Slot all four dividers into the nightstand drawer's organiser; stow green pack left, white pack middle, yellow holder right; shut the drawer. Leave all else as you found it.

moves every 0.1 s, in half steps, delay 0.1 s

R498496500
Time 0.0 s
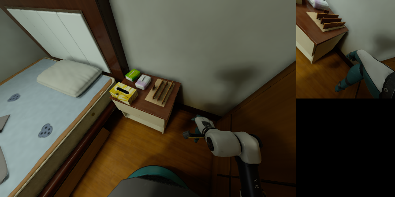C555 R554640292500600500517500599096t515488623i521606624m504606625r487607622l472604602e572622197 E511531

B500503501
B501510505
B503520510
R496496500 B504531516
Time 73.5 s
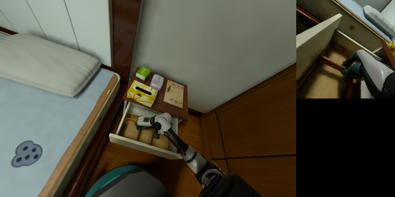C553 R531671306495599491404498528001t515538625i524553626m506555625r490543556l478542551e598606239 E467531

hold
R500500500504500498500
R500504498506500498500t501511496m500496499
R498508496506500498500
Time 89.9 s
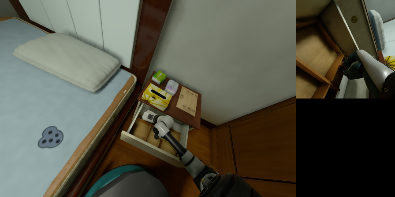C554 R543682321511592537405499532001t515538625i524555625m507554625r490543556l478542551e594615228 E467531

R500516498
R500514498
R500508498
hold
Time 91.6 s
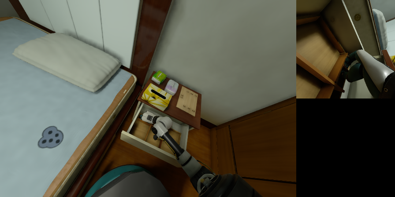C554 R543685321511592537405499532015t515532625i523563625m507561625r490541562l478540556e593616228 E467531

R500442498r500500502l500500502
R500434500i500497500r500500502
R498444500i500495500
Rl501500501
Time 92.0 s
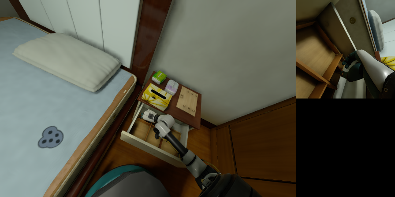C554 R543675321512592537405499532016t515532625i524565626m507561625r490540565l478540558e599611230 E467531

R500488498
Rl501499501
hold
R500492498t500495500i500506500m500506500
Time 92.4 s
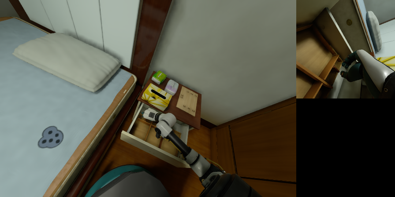C554 R543673321512592537405499532014t515532625i524561626m507561625r490540566l479539559e600611230 E467531

R499462492497502490500t500483500i500518500m500518500
R497426488495504478500t500472500i500527500m500523501
R486400499496512476500t500464499i500535499m500529501
R475392514499520482500t500471498i500529498m500530500
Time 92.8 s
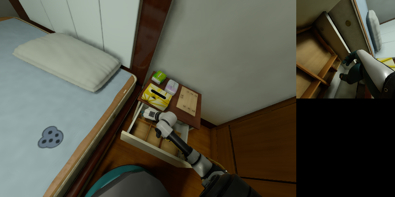C554 R543664320521591535406508533054t515512625i524582626m507580626r490540566l479539559e601610232 E467531

R460396531497526492500t500482498
R451402543496526498500t500492498
R448406556496528502500
R454410563496528504500
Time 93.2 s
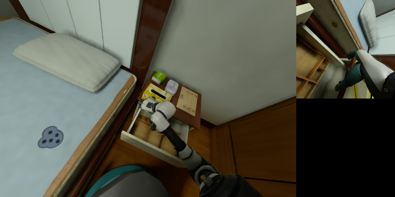C554 R536646325530590531413513547096t515489623i524605624m507605626r490540566l479539559e588618238 E467531

R471416576496530502500
R490424587496530500500
R510438596498528498500
R527452600502524498500
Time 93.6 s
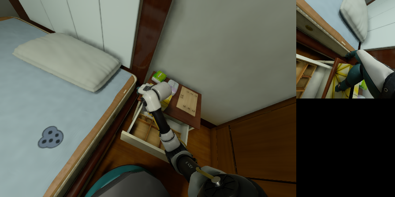C554 R529630339534592521424514563096t515488623i524606624m507606626r490540566l479539559e565622256 E467531

R541468601504518498500
R549478601504512498500
R557488600504504500500
R561492598504498502500
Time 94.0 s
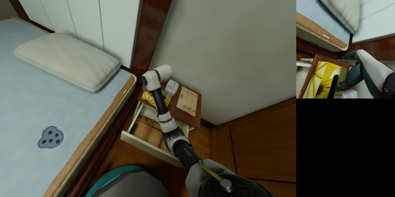C554 R536623362538591517433514573096t515488623i524606624m507606626r490540566l479539559e562611276 E467531

R565496596504494504500
R567498594504490506500
R572502591507486508500
R574502587507482510500
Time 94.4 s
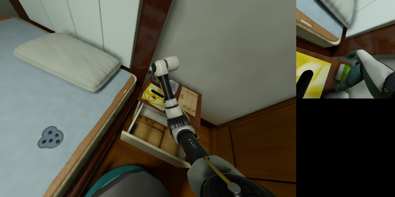C554 R546623380535592518431512571096t515488623i524606624m507606626r490540566l479539559e565603284 E467531

R569504575507480512500
R559504564507480512500
R547512549507482510500
R530522530507486508500
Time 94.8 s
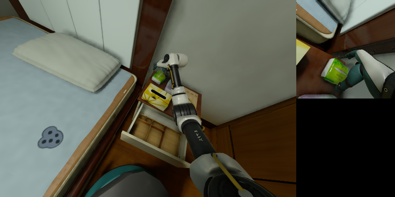C554 R559625398524594525421504561096t515488623i524606624m507606626r490540566l479539559e565587296 E467531

R515526511
R506514502504496502500
hold
hold
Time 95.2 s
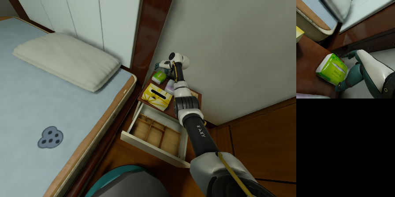C554 R562629402520594528418500557096t515488623i524606624m507606626r490540566l479539559e564584297 E467531

hold
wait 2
R498496494
hold
R500494494
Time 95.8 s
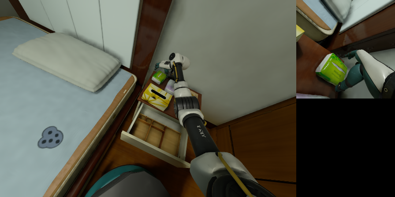C554 R562629402519594528418500557096t515488623i524606624m507606626r490540566l479539559e565585297 E467531

hold
hold
hold
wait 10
R500514496
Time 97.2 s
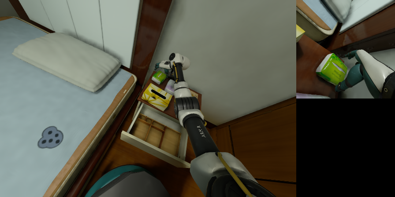C554 R562629402519594528418500557096t515488623i524606624m507606626r490540566l479539559e565585297 E467531

R502534498500498500500
R502544498
R500540496
R500532494500500500500
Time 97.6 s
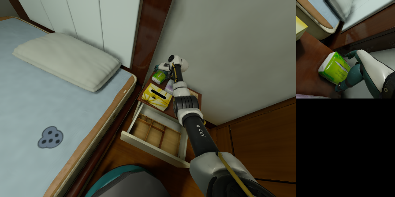C554 R562635402519594528417500556096t515488623i524606624m507606626r490540566l479539559e563584298 E467531

R500524494
R498512494
R498502494
hold
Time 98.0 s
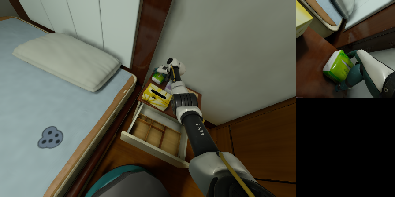C554 R562641402519594528417500556096t515488623i524606624m507606626r490540566l479539559e561582299 E467531

hold
hold
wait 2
R497492490
hold
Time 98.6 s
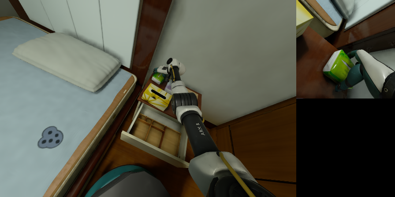C554 R562641402519594528417500556096t515488623i524606624m507606626r490540566l479539559e561582299 E467531

hold
hold
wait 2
Rt500518502i500484502m500488500
hold
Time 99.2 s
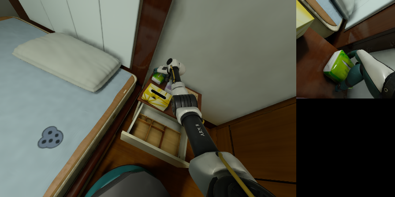C554 R562641402519594528417500556096t515490623i524603625m507604626r490540566l479539559e561583299 E467531

Rt500516501i500486501m500489500
Rt500512500i500489500m500489500
Rt500499500i500490500m500488500
Ri500496500m500489500
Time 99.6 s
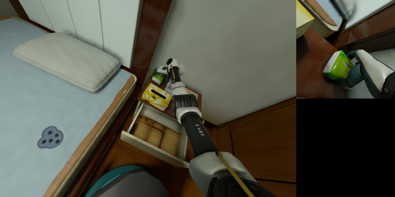C554 R562641402519594528417500556073t515503624i524590626m507592626r490540566l479539559e561583299 E467531

Rt500499500i500495500m499495500
Rm499495500
Rt500503501
Rt500505501i499500500m500499499
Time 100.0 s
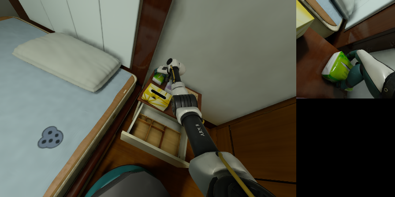C554 R562641402519594528417500556075t515497624i524587625m506586626r490540566l479539559e561583299 E467531

Rt500510501i499497500m500497499r500500499l500500499
Rt500515501i499495500m500495499r500500497l500500497
Rt500515501l501500497
Ri500494500r500500497
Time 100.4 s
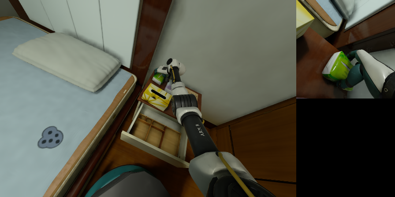C554 R562641402519594528417500556069t515501624i523586625m506585625r490540564l479539557e561583299 E467531

R498484494t500511500i500494500m500494499r500500497l501501497
R498470494
R500450494t500510500i500494500m500494499r500500497
R500434494t500510500i500493500m500494499r500500497l500500498
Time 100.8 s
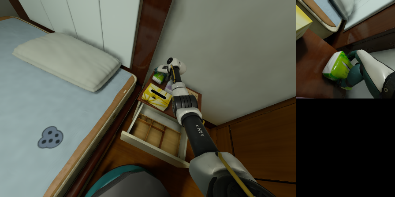C554 R562638402519594528417500556066t516504624i523585625m507584625r490540561l479540555e562584298 E467531

R500438494t500511500m500493499l500500498
R500464494r500501497l500500498
R500488496l500501498
Rt500511500i500494499m499494499
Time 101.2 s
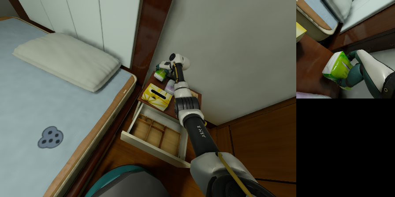C554 R562630402519594528417500556063t516505624i523583626m507582625r490541557l479540552e565584297 E467531

Rr500501499
Ri500494500l500501499
Rt500511500i500494500m500494500r499501499
Rr499501499
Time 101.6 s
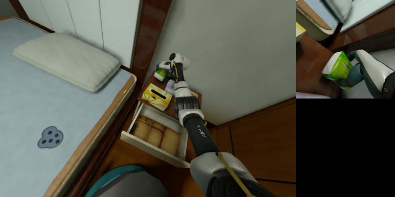C554 R562630402519594528417500556062t516505624i523583625m506582625r490542557l478541551e565584297 E467531

R500496498r499501499
Rt500512500
Rm499494499r500501500
hold
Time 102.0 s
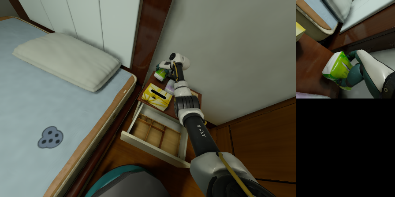C554 R562630402519594528417500556060t516506624i524582625m507581626r490543556l478542550e564584298 E467531

Ri500494500
hold
Rt500511500
hold
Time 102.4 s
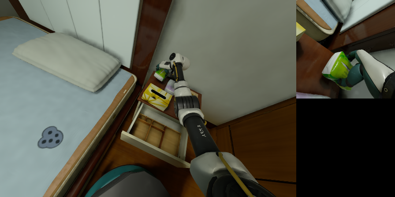C554 R562630402519594528417500556060t516506624i524582626m506581626r490543556l478542550e564584298 E467531

Rt500510500
Rm500495499
hold
hold
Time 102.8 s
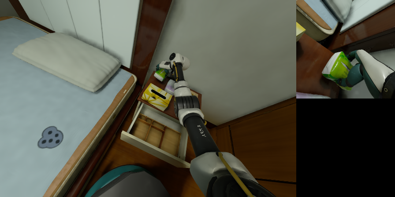C554 R562630402519594528417500556060t516506624i524582626m506581626r490543556l478542550e564584298 E467531

hold
hold
hold
hold
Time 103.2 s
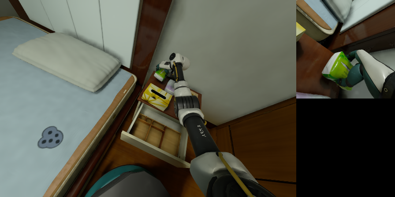C554 R562630402519594528417500556060t516506624i524581626m506581626r490543556l478542550e564584298 E467531

hold
Rl500500501
hold
hold
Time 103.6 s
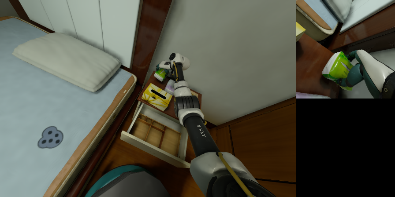C554 R562630402519594528417500556060t516506624i524581626m506581626r490543556l478542551e564584298 E467531

hold
R474476476496494504500t500509500
R449460453492490507500
R433450432492484507500
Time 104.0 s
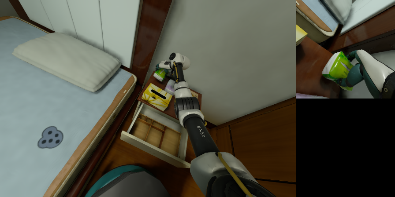C554 R558627398516595526415500553060t516506624i524581626m506581626r490543556l478542551e567587295 E467531

R430452419492482505500
R434456408494478500500
R439460402494476496500
R443462400493476492500
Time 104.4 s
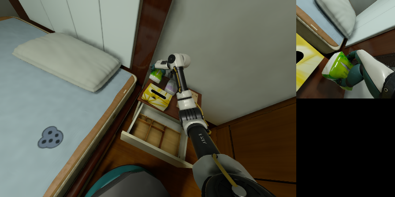C554 R546619380513596525409502541060t516506624i524581626m506581626r490543556l478542551e577595286 E467531

R447464397493476490500
R451466393493476490500
R457466393493476488500
R460466390493476486500
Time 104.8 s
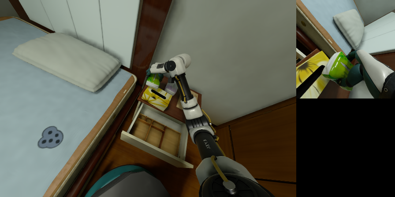C554 R538614362516596524404509527060t516506624i524581626m506581626r490543556l478542551e584596281 E467531

R462468388495478484500
R466472384497480484500
R470482386499482484500
R476504387497488486500
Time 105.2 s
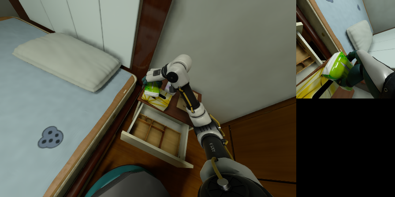C554 R533608337523594526403521512060t516506624i524581626m506581626r490543556l478542551e595593275 E467531

R481530393495494490500
R488558407490504495500
R495578422486510501500
R502592438484516507500
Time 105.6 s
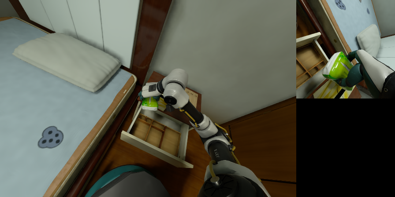C554 R531619318528594521404526511060t516506624i524581626m506581626r490543556l478542551e601596265 E467531

R506596445485518509500
R509598449487518511500
R509602449489520513500
R509602451493520517500
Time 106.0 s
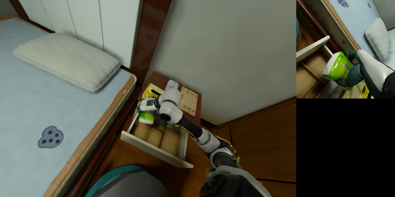C554 R533639308523597508404521521060t516506624i524581626m506581626r490543556l478542551e606599251 E467531

R507604455499518522500
R507600459506518524500
R507594461510518523500
R506580470509514517500
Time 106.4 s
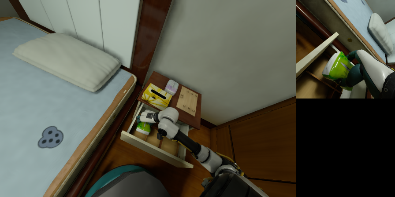C554 R535660299509599507406506533060t516506624i524581626m506581626r490543556l478542551e608603231 E467531

R505560482507506510500
R501534492504502504500
hold
Ri500496500
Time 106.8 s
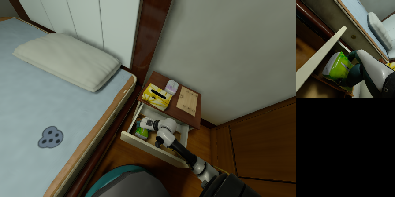C554 R535669297504599509407500536060t516506624i524581626m506581626r490543556l478542551e604607224 E467531

R500494500
hold
Rt500510500
Ri500495499
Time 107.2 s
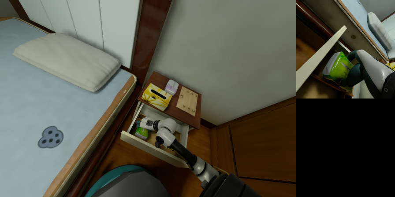C554 R535669298504599509407500536060t516506624i524582626m506581626r490543556l478542551e604607224 E467531

hold
hold
hold
hold
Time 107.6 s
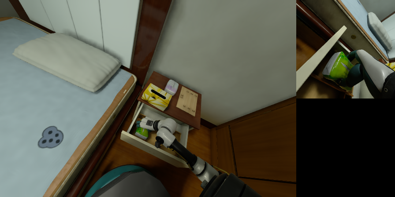C554 R535669298504599509407500536060t516506624i524581625m506581626r490543556l478542551e604607224 E467531

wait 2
Rt500509500
R500498498
R500514500
R500532500r500500501
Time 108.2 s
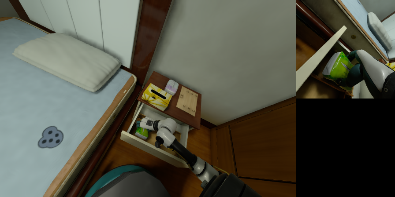C554 R535669298504599509407500536060t516506624i524581625m506581626r490543556l478542551e604607224 E467531

R500540500
R500534500
R500528500
R500522500502500502500
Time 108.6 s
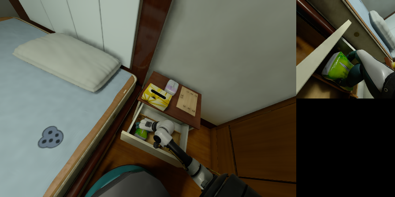C554 R536677298504599509407500536060t516506624i524581625m506581626r490543557l478542551e599611221 E467531

R500514498
hold
hold
R500498500m500495499
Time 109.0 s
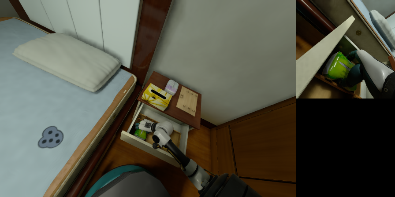C554 R535680298503599510407499536060t516506624i524581625m506581626r490543557l478542551e597613220 E467531

hold
hold
Rt500507500i500498500m500497499r500499501l501499501
Rt500499501i500507501m500506500r500500502
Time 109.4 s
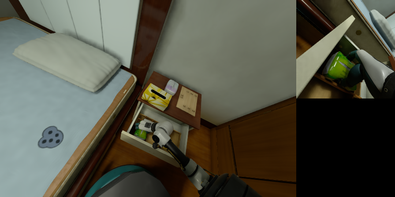C554 R536680298503599510407500536060t515506624i524581625m507581626r490543557l478542551e597613220 E467531

Rt500491501i500515501m500516500r500499504l500499504
Rt500490500i500516500m500517500r500498507l501498507
Rt500489499i499512499m499513499
Rt500490498i499507499m499507499r500499504
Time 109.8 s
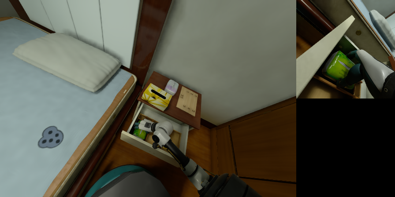C554 R535680298503599510407499536086t515499626i524600625m507600625r490541564l479539558e597613220 E467531

R502486498t500489497i499504499m499504499r500500502
R502464496t500488497i500500499m500502500l500500501
R502444498t499487497i500497501
R500432500t500498500m500498501
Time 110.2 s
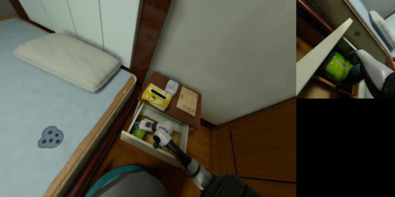C554 R536675298503599510407499536096t515488623i523602625m506604625r490541566l479539560e601610221 E467531

R500442500t500504501m500497500
R500468498t500505501
Rt500504501
hold
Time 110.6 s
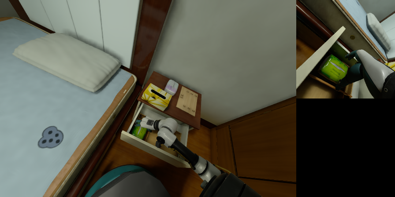C554 R536668298503599510407499536094t515492624i523600626m506601625r490541566l479539560e606605225 E467531

hold
hold
hold
R500498502
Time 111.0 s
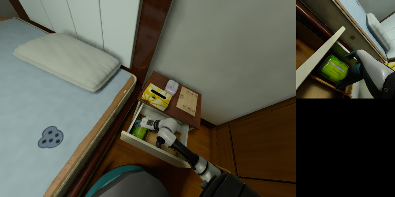C554 R536668298503599510407499536092t515494625i523600626m506601625r490541566l479539560e606605225 E467531

hold
hold
hold
R505468516501492490500t500495498i500505498m500506500
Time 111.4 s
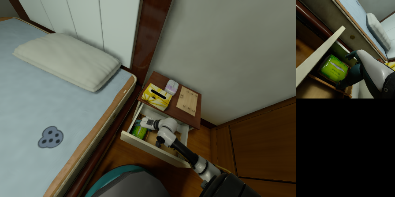C554 R536668298503599510407499536092t515493624i523600626m506601625r490541566l479539560e606605225 E467531

R508438532501482482500
R511414545500474476500t500495499
R513408549500474472500
R512402555500476472500
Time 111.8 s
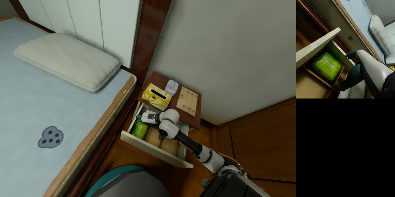C554 R537657305514598512404511524096t515488623i523605624m506606625r490541566l479539560e610600236 E467531

R510402557498478476500
R512402561497480482500
R516404565495482486500
R523408569495488490500
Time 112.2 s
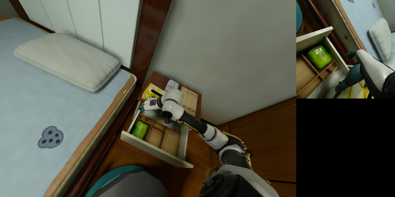C554 R540635319528595515404527508096t515488623i523605624m506607625r490541566l479539560e611587261 E467531

R531414574498492494500
R543428579
R554444583502502500500
R564464584504508502500
